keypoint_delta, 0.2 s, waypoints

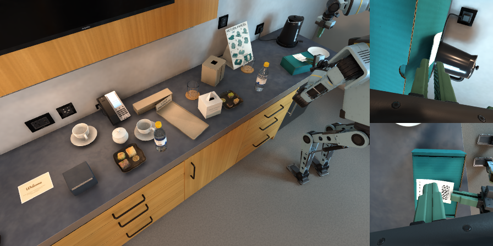R 969 844 1543, 1 100 -1, 57 -1 -82, 0. L 909 983 1441, -32 34 88, -12 -94 32, 10. Base. Camera 1082, 0 76 65, 100 0 0

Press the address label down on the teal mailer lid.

R484526499500500500498500499 L485497479502501499502501499 B500500500
